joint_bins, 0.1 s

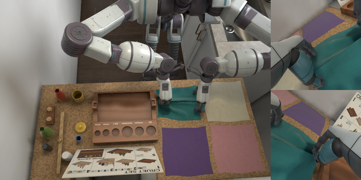R joints -40 138 56 141 49 -73 109, 540 -87 60, -1 1 -100, 100 -1 -1, 0, tips 23 60 149, 30 71 154, 6 51 149. L joints 116 52 -104 141 41 -83 94, 547 111 30, 0 0 -100, -100 1 0, 84, tips 21 -6 153, 30 -110 154, 6 -111 155. Torso joints 438. Base. Camera 992 -303 1214, -40 4 -91, 3 100 3

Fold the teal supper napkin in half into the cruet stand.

128 128 128 128 128 128 128 0 128 128 128 128 128 128 128 128 128 127 128 128 128 127 128 128 180 128 128 128 128 128 128 128 128 128 128 128 128 128
